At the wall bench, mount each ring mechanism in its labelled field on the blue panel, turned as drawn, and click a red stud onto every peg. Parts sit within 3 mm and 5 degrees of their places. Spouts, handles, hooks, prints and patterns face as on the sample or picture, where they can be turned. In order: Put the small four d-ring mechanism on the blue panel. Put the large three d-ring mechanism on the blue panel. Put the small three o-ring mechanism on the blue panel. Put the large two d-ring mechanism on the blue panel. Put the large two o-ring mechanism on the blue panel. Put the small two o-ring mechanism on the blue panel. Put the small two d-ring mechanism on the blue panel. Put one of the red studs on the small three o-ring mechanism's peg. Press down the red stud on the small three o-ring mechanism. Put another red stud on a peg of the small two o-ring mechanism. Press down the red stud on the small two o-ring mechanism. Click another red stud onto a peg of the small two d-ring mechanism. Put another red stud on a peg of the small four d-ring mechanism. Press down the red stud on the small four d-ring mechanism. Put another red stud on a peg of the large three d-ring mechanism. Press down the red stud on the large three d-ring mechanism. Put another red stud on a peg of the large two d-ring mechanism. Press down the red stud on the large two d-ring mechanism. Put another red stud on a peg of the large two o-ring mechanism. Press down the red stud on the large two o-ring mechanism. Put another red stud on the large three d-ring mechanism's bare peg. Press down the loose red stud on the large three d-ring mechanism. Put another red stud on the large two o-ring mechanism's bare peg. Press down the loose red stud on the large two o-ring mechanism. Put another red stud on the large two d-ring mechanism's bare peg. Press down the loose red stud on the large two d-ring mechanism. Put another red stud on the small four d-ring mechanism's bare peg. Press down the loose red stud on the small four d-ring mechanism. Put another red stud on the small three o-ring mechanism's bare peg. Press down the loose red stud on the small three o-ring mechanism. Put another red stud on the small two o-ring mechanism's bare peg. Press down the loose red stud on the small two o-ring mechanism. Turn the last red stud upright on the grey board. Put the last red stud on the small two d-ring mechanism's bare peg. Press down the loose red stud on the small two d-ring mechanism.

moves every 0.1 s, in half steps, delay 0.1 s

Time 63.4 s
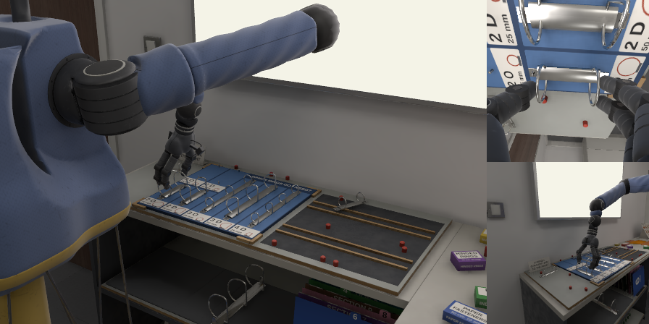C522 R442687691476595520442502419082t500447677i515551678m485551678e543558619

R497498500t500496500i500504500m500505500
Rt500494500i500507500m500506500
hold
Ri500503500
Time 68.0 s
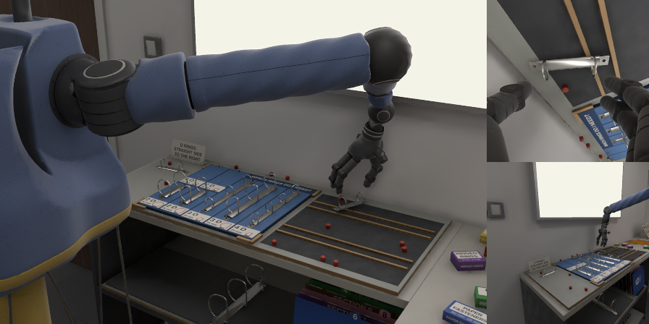C522 R584685666478596520411489456095t500440677i515558678m485558678e568562550

hold
hold
R496494499
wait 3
R497512497
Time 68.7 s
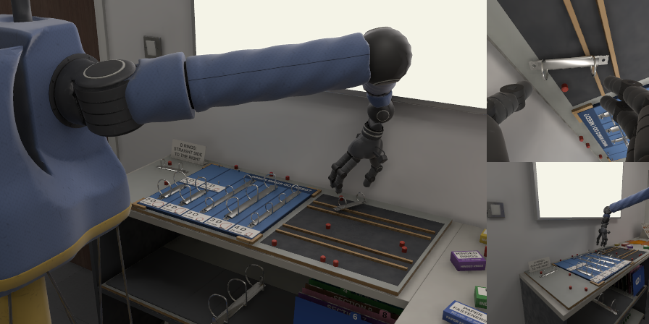C522 R584684666479596520411489456095t500440677i515558678m485558678e568562550

R497526495
R497532495500502500500
R497532497
R496526499
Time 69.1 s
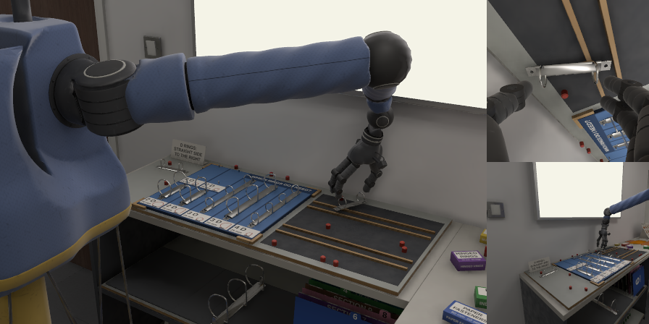C522 R584690665478596520411489457095t500440677i515558678m485558678e569564551

R496516499
R498504499
R498498499
hold
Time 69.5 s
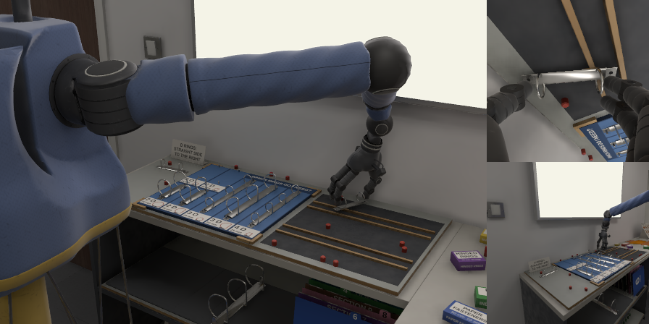C522 R584694665478596520410489457095t500440677i515558678m485558678e569567551

hold
Rt500508500i500492500m500492500
Rt500512500i500488500m500488500
Rt500511499i500488498m500488498
Rt500507495i500495498m500495498
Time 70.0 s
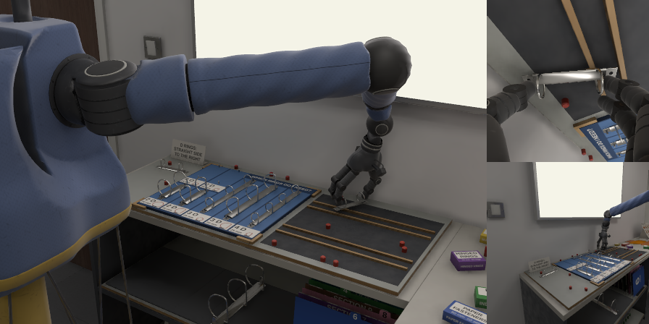C522 R584694665479596520410489457082t500447677i515552678m485552678e569567551

Rt500503500i500497500m500497500
Rt500505501i500495501m500496501
Rt500507501i500493500m500494500
Rm500495500
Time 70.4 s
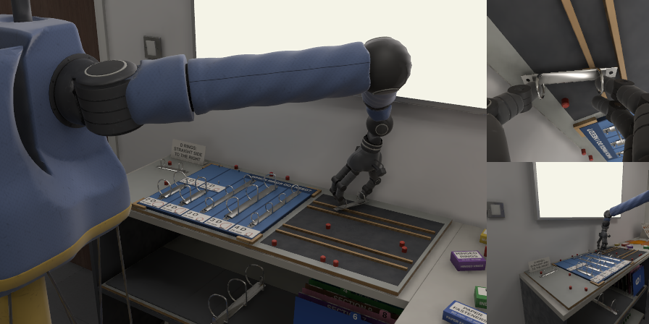C522 R584694665479596520410489457069t500454676i515546677m485545677e569567551

Ri500494498m500496499
R497494500
R497490500m500499499
R497484500i500494499
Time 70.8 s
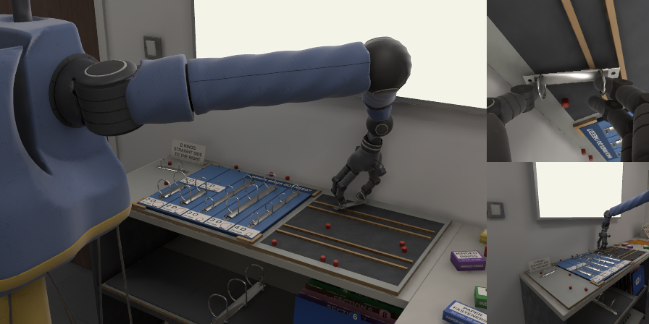C522 R584694665479596520410489457063t500456676i515544676m485539677e569567551

R496480499t500505499m500500499
R496472499
R492462504e498484506
R485452509500498500500e497476507
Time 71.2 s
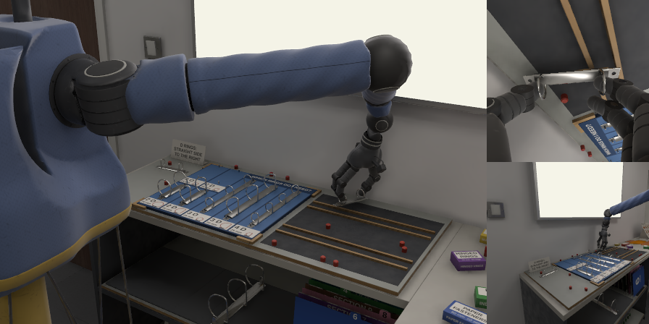C522 R584691665479596520410489457062t500457675i515544676m485539676e569565550

R472448516500496500500
R458450523500494500500
R445458530500494500500
R436468538501494498500
